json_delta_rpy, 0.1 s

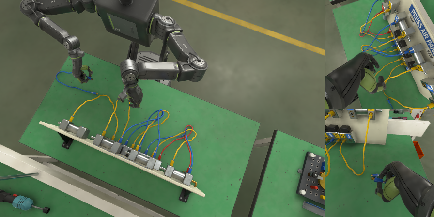R 393 -114 948, -2 55 -84, 97 -20 -16, 2, tips 17 34 106, 18 57 108, 7 45 62, -10 44 56, -22 42 51. L 485 200 1157, 39 -52 -76, 0 -83 56, 15, tips 17 -26 106, 17 -68 108, 6 -44 74, -10 -40 66, -21 -39 59. Base. Camera 653 462 2110, -22 -9 -97, -39 92 0

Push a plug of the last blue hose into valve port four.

{"right": {"position": {"x": -1.4, "y": 0.6, "z": 0.0}, "grip": 0.00}}
